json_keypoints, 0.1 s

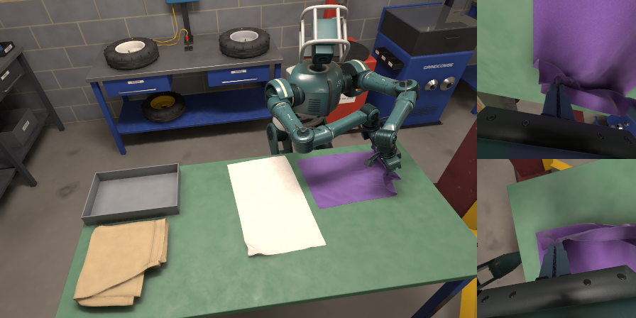R 385 113 912, 9 38 -92, 97 -25 -1, 2. L 538 61 908, 9 37 -92, -97 25 0, 3. Base. Camera 1119 -806 1823, -69 24 -69, 37 93 -5
{"right": {"points": [374.3, 68.3, 1022.7, 374.5, 116.2, 912.1, 396.1, 110.7, 912.0]}, "left": {"points": [526.9, 16.4, 1018.9, 527.1, 63.8, 908.1, 549.1, 58.2, 908.0]}, "base": [0.0, 0.0, 0.000]}

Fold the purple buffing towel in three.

{"right": {"points": [374.2, 68.6, 1022.7, 373.1, 116.9, 912.1, 397.2, 110.7, 912.0]}, "left": {"points": [526.8, 16.7, 1019.0, 525.6, 64.5, 908.2, 550.4, 58.2, 908.1]}, "base": [-7.8, -32.0, 0.000]}
